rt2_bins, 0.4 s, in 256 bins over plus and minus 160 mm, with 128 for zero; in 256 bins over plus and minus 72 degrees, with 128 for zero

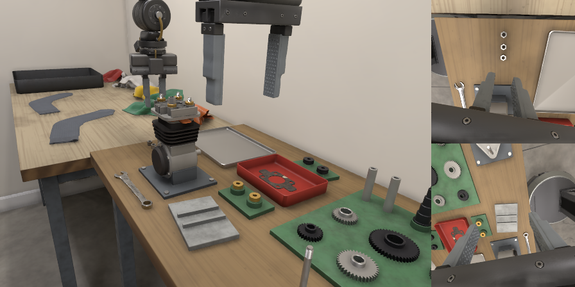R 444 -298 266, 0 0 -100, -100 -6 0, 76. L 485 157 143, 0 -1 -100, 99 -15 0, 26. Base. Camera 235 -590 339, 47 80 -37, 87 -49 3

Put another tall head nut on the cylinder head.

0 128 128 128 128 128 128 80 128 129 69 129 127 145 195 128 128 128
